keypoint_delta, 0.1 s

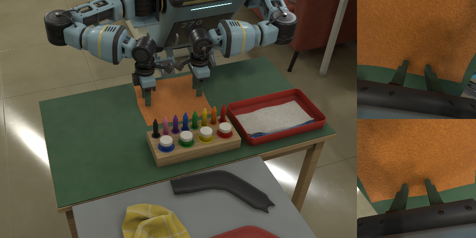R -104 954 1179, 0 100 0, 28 0 -96, 38. L 83 953 1237, -1 100 1, -28 -1 96, 37. Base. Camera 1731, 1 67 75, 100 -1 0

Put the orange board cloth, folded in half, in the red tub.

R500501500 L500501500 B500500500
